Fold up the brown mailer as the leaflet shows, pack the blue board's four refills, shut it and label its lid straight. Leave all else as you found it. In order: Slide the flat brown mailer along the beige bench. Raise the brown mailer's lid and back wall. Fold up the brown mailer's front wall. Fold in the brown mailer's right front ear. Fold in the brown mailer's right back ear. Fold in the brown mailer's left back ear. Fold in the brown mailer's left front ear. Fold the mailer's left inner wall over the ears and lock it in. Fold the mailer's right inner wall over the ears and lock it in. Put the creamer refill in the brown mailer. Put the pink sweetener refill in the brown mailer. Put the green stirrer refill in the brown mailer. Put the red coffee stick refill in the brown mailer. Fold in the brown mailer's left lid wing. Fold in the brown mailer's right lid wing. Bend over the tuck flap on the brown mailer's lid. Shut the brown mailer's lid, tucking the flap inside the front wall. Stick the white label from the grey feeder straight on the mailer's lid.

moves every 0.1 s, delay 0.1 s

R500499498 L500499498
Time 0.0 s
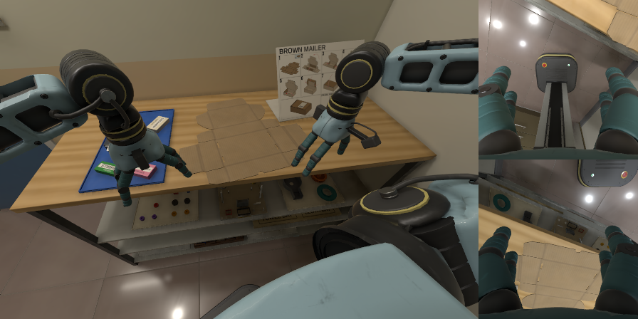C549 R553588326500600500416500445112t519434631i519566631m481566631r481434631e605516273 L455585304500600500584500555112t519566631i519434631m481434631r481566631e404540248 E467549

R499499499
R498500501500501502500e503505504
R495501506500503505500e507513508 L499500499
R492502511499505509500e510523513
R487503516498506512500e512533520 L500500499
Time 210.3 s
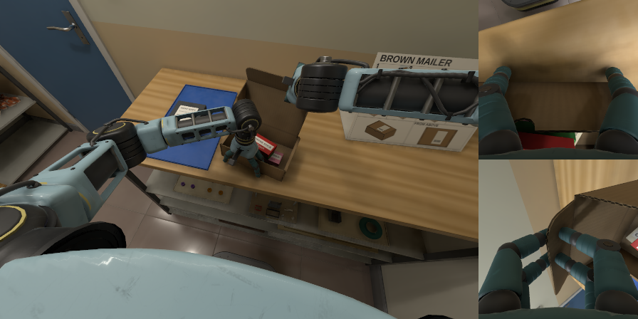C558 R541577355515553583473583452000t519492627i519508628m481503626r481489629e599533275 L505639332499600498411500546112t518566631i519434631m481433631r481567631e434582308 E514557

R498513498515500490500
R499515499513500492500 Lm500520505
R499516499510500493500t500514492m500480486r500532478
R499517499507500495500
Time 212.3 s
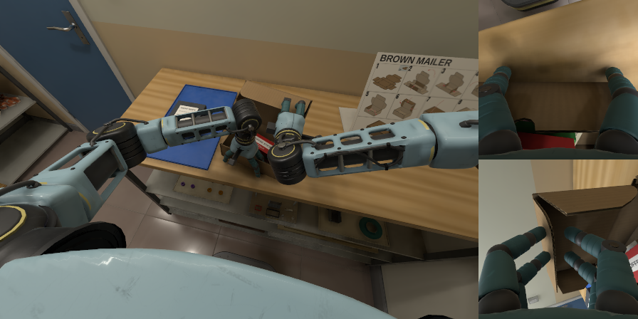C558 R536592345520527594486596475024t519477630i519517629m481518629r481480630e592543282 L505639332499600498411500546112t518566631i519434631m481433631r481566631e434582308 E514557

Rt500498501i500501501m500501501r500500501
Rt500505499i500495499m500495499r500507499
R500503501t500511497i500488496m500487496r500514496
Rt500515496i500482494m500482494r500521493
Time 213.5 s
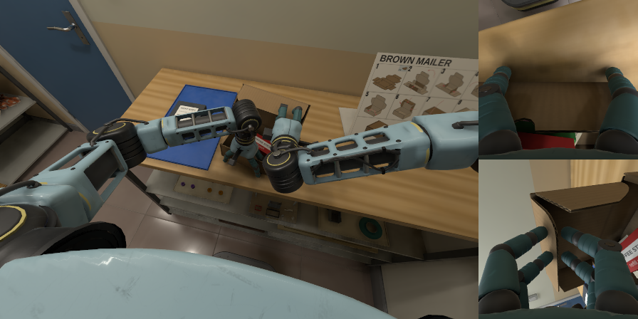C558 R534593342520527594486596475016t519480631i519512629m481512630r481485630e591544282 L505640332499600498411500546112t518566631i519434631m481433631r481566631e434582308 E514557

L499503499
Rt500501500i500502501 L499495500m500522505r500475506
L499482499
Rm500501500r500499500 L499467498m500515503r500483503
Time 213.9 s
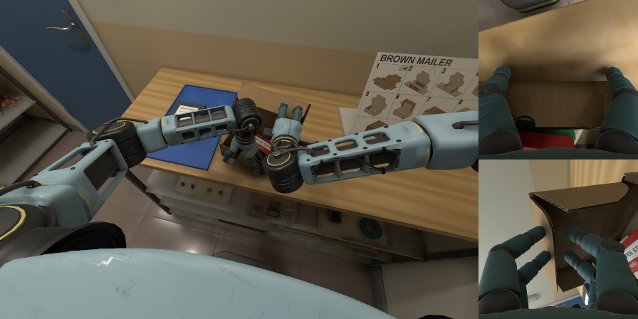C558 R534593342521528594486596475022t519478631i519515630m481516630r481482631e590544282 L505638332498600497411500546112t518566631i519434631m481440633r481559634e434582308 E514557

Ri500501500 L498453498499502500500m500497500r500501500
Rt500501499 L496447498499504500500m500485496r500517496
L489451501500512500500t500499500i500501500m500483495r500520495
L479461506501524499500r500515495
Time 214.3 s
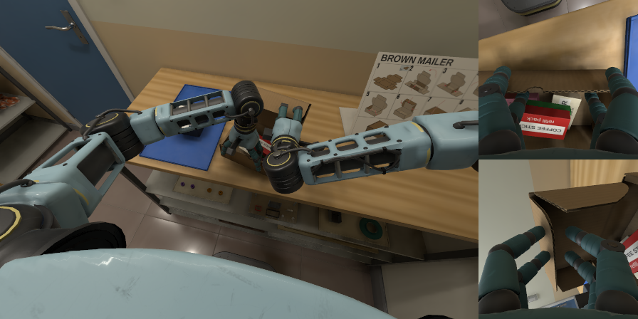C558 R534593341521528594486596475024t519477631i519517631m481517630r481481631e590543281 L504624331498600496412500548112t518566631i519434631m481447635r481550636e433577309 E514557

L469472511501537499500t500498500i500504501m500498499r500504498
Rr500501500 L462481515501546498500t500494502i500509503m500507502r500493502
R499501499499501500500 L459486518501551498500t500498501i500503501m500502501r500499501
R498502498499502500500 L459489520502554498500t500501500i500498499m500497499r500503499
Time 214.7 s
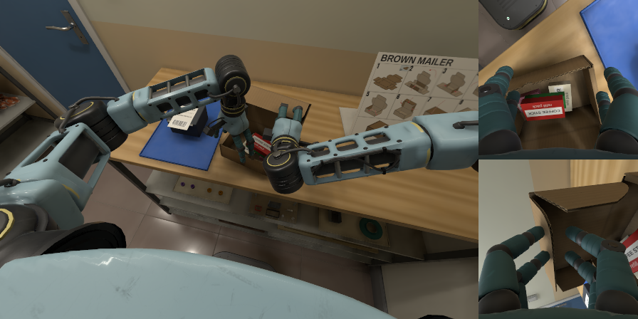C558 R534593341520528594486596475025t519476631i519517631m481517630r481481631e590543281 L495613334499600498438501578109t518563632i519438632m481439632r481560632e425571310 E514557

R496502497499503499500t500501500 L461491523503554499500t500501499i500499499m500499499r500502499
R493503496499504499500t500499500r500499500 L465493528503554500500t500496501i500506502m500506501r500494501
R492503495499506498500i500501500m500501500 L467494532504554500500t500501500i500501500m500500499r500500499
R491504495498506498500t500499500r500499500 L469495535504554500500t500497501i500506501m500505501r500495501
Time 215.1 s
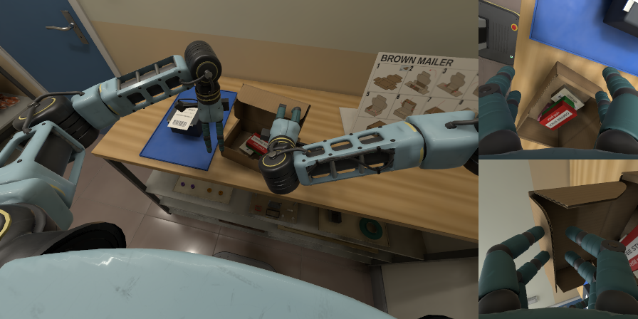C558 R533593340523528593486596475025t519476631i519517631m481517630r481480631e588544282 L481609343500600501500499600106t518562632i519440633m481441632r481560633e414566306 E514557

R492504494498506498500i500501500m500501500 L471496536504555501500t500501499i500498499m500499499r500502499
R492504493498506499500 L473496536504554501500t500497500i500503501m500505501r500496501
R493504492499507499500 L482495537505554502500t500503499i500497499m500498499r500502499
R494505491498507498500t500501500 L494496538506554502500t500498500i500504500m500504500r500496500
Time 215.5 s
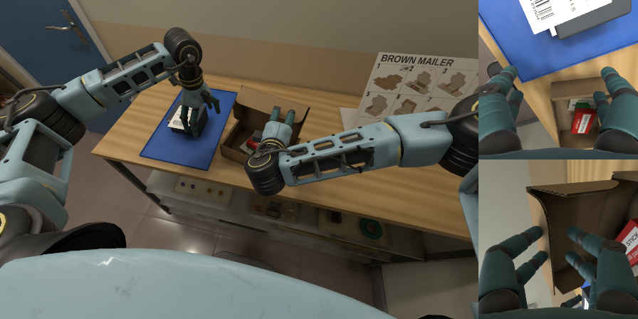C558 R530594338531529591486596474028t519474631i519518631m481518631r481478631e583546285 L470608356502600504562495578102t518561632i519442633m481443633r481558633e411563305 E514557

R495506490498507498500r500503499 L507496539506555503500t500501499i500497499m500498499r500502499
R495507490498507498500 L516497540506554503500t500496501i500503501m500504501r500496501
R495507490498507499500r500504499 L522496541506554504500t500501499i500498499m500498499r500501499
R495506490498506499500t500502499 L525497540507553504500t500497501i500505501m500504501r500495501
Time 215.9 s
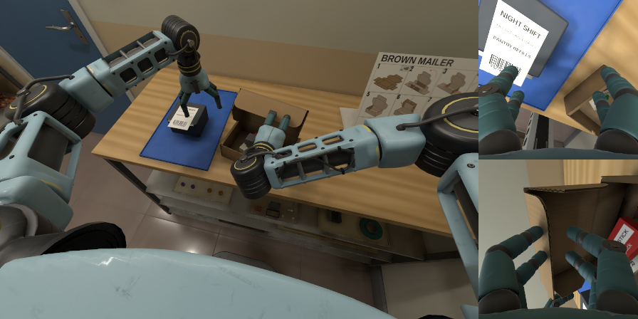C558 R528596335539530587486596474028t519474631i519518631m481518631r481477631e577550286 L470606370504600508597494522102t518560632i519442633m481444632r481557633e418561309 E514557

R496507490498505499500r500505499 L531497535507548503500t500501499i500498499m500498499r500501499
R496507491498503499500t500501500r500506499 L540498528506538503500i500496498m500495499r500505499
R497507491 L551500517504525502500i500496498
R497507491498500500500t500499500 L563502506r500504499
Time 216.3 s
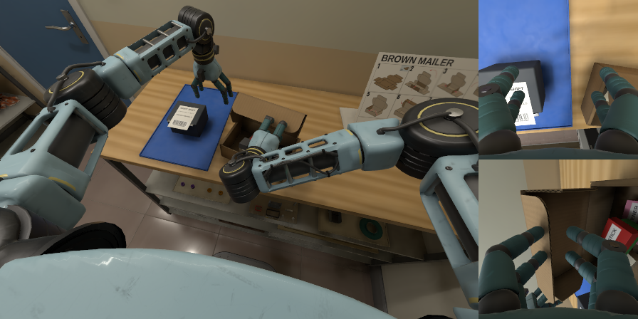C558 R526598332544531584485595473026t519476631i519518631m481518631r481477631e572552287 L480606384506599511593498463101t518559632i519442632m481444632r481556632e434557314 E514557

R498507492498500501500r500507498 L569503494502505501500
R498506493t500501500r500507498 L570504483
R499504495t500503500r500507498 L568504473
Ri500502500m500502500r500505499 L565505467
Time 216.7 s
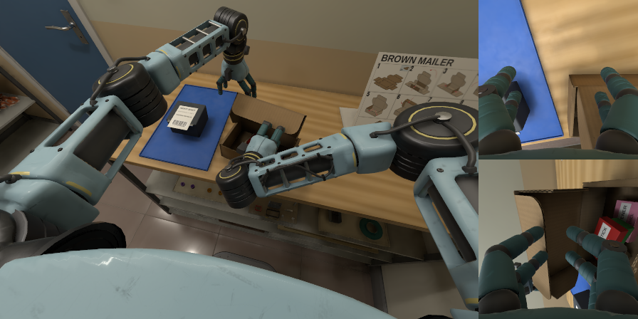C558 R525600330544532584484595472027t519475631i519518631m481518631r481478631e571554287 L502607384506599512588500453104t518560631i519440631m481440631r481560631e455555315 E514557

Rt500501500i500504500m500504500r500498500 L558505464
Ri500504500m500504500r500495501 L550505464
R500500499i500503500r500495501 L539505465499500500500
L528505467498500500500
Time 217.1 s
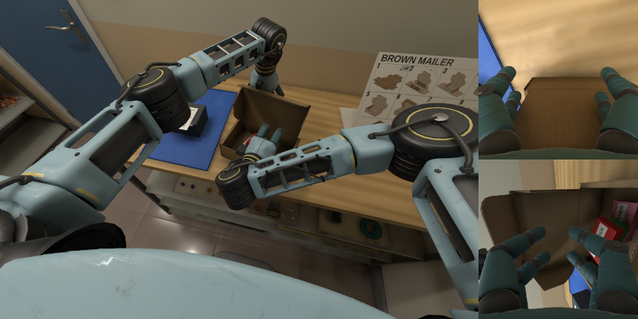C558 R524601329544533583484595471027t519477631i519521631m481521631r481481630e570555287 L524609373506599513588501453104t518560631i519440631m481440631r481560631e465556312 E514557

Rm500501500 L518504471497500501500
L512503477
L507501484
hold
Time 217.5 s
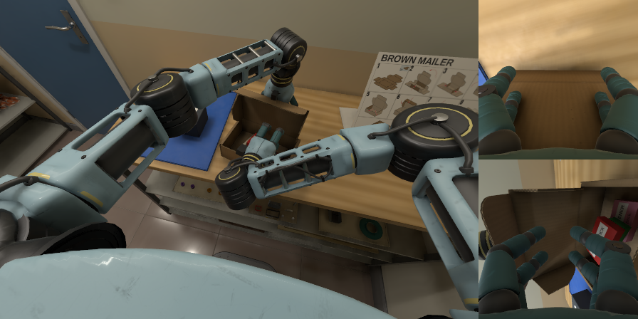C558 R524601329544533583484594471029t519477631i519522631m481522631r481478631e570555287 L532610363505599510588501453104t518560631i519440631m481440631r481560631e468558311 E514557

hold
hold
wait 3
R500499497 L500499498m500501500
R499498496
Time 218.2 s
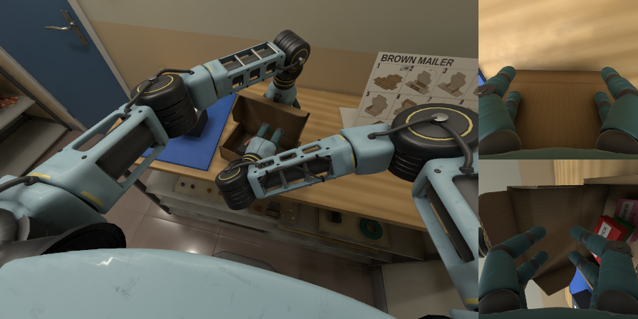C558 R524601329544533583484594471029t519477631i519522631m481522631r481478631e570555287 L533611361504599509588501453104t518560631i519440631m481439631r481560631e468558311 E514557

L500499497
hold
hold
hold
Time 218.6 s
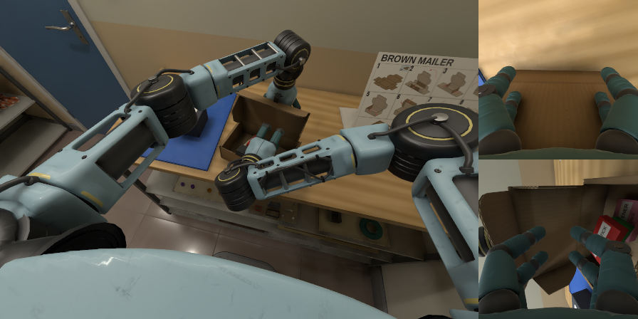C558 R524601328544533583484594471029t519477631i519522631m481522631r481478631e570555287 L533610361505599509588500453104t518560631i519440631m481440631r481560631e468558311 E514557

R498496495500498501500t500497500i500503500m500503500r500497500
R496491490499495503500t500495500i500505500m500505500r500495500
R494486484498492505500e509483499
R493482481498490506500i500503500r500496500e510473498
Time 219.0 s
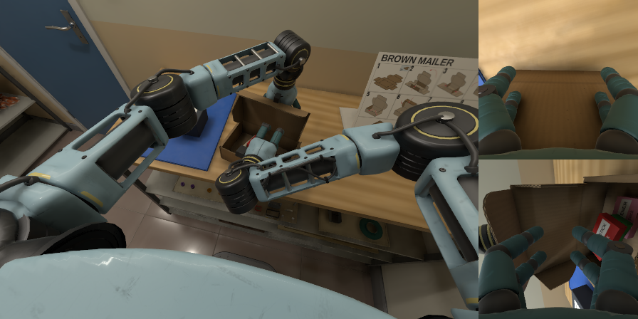C558 R523599327541534585483594470036t519474631i519525631m481525631r481475631e571554287 L533610361505599509588500453104t518560631i519440631m481440631r481560631e468558311 E514557

R497478485498490506500e514466496
R503476492498492505500t500499500i500502500m500502500e519465493
R510474500498494504500i500501500e525468489
R514474505498495503500t500499500i500501500r500499500
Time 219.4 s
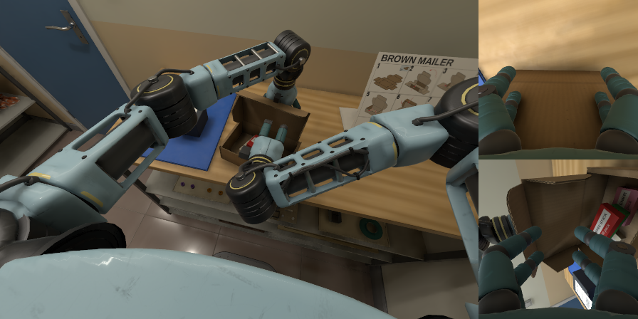C558 R523591322528539588481592465040t519472631i519528631m481528631r481472631e576543286 L533610361505599509588500453104t518560631i519440631m481440631r481560631e468558311 E514557

R517473507499496503500i500501500
R517473507499496503500
R514477506499496502500
R510482504500497502500
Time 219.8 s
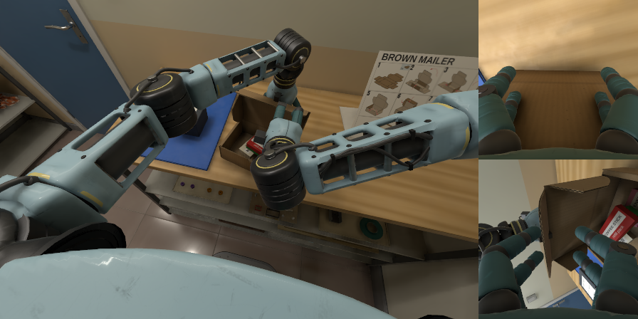C558 R528581325521542588479590462041t519472631i519529631m481529631r481472631e587534280 L533610361505599509588500453104t518560631i519440631m481440631r481560631e468558311 E514557

R506490502
hold
hold
hold
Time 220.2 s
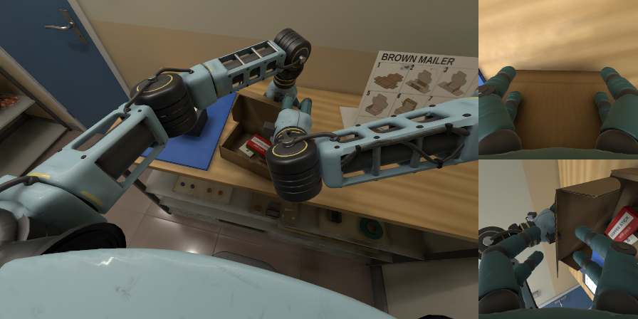C558 R530578326519542589479590462041t519472631i519529631m481529631r481471631e593532277 L533610361504599509588500453104t518560631i519440631m481440631r481560631e468558311 E514557

R500501504
R501503509t500504500i500492499m500493499r500507499
R502504513i500496500m500496500r500504500
R503505515t500504500i500496500m500496500r500504500
R503506515t500504501i500496501m500496501r500504501 Lm500499500
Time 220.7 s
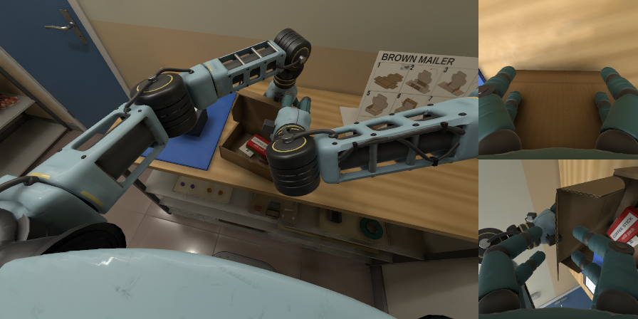C558 R531579329519542589479590462034t519474631i519525631m481525630r481475630e593533277 L533610361504599509588501453104t518560631i519440631m481440631r481560631e468558311 E514557

R503506515t500504499i500493499m500493499r500507499
R502505514t500513496i500480493m500480494r500520494
R502504512t500504499i500495499m500496499r500504499
R501502507t500509498i500488496m500488496r500512496
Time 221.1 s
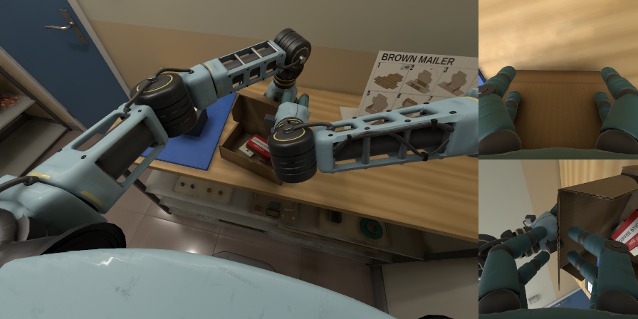C558 R532581335519542589479590462019t519481630i519516629m481516629r481484629e593534277 L533610361504599509588501453104t518560631i519440631m481439631r481560631e468558311 E514557

R501501503t500496502i500508503m500508503r500492503 Lm500501500
Rt500495502
Rt500500502i500502503m500502503r500498503
Rt500503501i500498501m500498501r500502501
